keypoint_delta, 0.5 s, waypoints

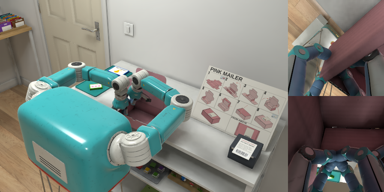R -60 887 1250, -24 90 35, -96 -17 -23, 0, tips 0 -6 117, 5 0 117, 0 6 118, -5 0 117. L -117 931 1172, -5 100 4, 56 -1 83, 8, tips 0 10 115, 18 0 118, 0 -11 116, 0 0 110. Base. Camera 968, 1 56 83, 100 -1 0

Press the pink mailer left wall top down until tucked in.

R502505500499499502499499502t500517488i474500477m500471476r528500477 L501500501513499522484499479t500516508i507500504m500487507r476500513
